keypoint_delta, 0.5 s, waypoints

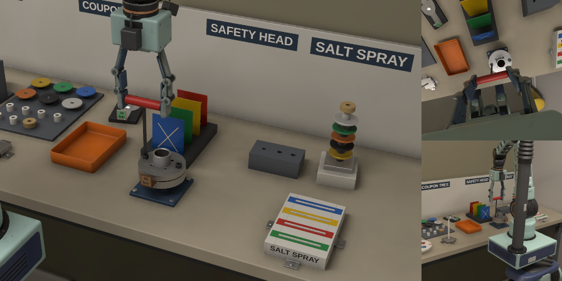R -110 582 1099, 1 100 1, 93 0 -36, 78. Base. Camera 775, 2 52 86, 100 -3 0

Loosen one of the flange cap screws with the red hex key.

R500508500509499497491499504 B500500500
